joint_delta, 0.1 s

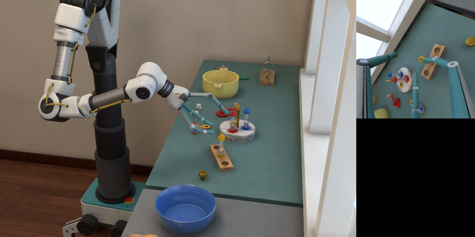R joints -10 30 16 120 -135 64 -13, 535 -279 137, 74 21 -64, -62 -17 -77, 67, tips 0 -63 199, 25 14 200, -25 14 199. Torso joints 501. Base. Camera 813 -1704 927, -24 85 -47, 96 27 -1

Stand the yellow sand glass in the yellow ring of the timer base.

R494503506484505485487501t500500500i501499500m500499500 B500500500
